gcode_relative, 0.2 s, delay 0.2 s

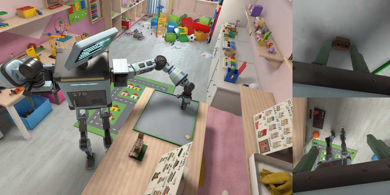R 400 -164 425, 0 0 -100, 0 -100 0, 110. L 116 781 32, -1 0 -100, -100 9 1, 43. Base. Camera 1150 167 1081, -73 19 -65, 19 98 8

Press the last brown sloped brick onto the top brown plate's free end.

T2 G91 G1 X0.1 Y0.2 Z-1.8
